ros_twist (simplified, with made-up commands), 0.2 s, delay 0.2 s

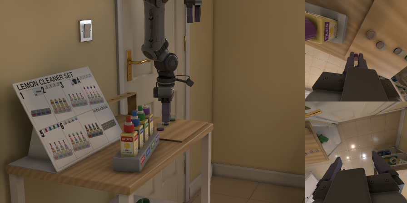R 348 -394 410, 0 0 -100, 0 -100 0, 94. L 202 288 82, 0 0 -100, 31 -95 0, 15. Base. Camera -477 1834 505, 42 -88 -21, -90 -43 -1

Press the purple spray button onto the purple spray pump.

right_twist: {linear: {x: 0.000, y: 0.000, z: 0.000}, angular: {x: 0.00, y: 0.00, z: 0.00}}
right_gripper: {position: 0.094}
left_twist: {linear: {x: 0.029, y: 0.105, z: 0.163}, angular: {x: 0.04, y: 0.00, z: -0.69}}
left_gripper: {position: 0.000}
cmd_vel: {linear: {x: 0.000, y: 0.000}, angular: {z: 0.00}}
